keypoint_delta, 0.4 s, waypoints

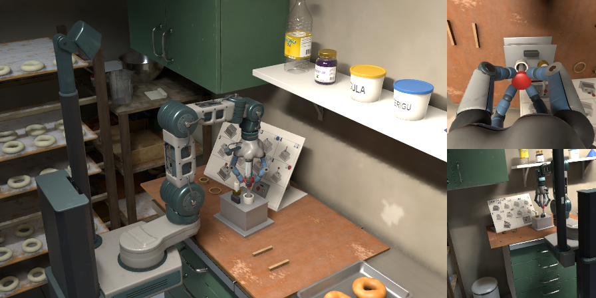R 89 915 1662, 0 100 0, 11 0 99, 34, tips 0 -27 156, 26 0 157, 0 26 156, -26 0 157. Base. Camera 1117, 0 43 90, 100 0 0

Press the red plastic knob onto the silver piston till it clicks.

R500511501502499512499500484t500514494i475500487m500477488r525500487 B500500500
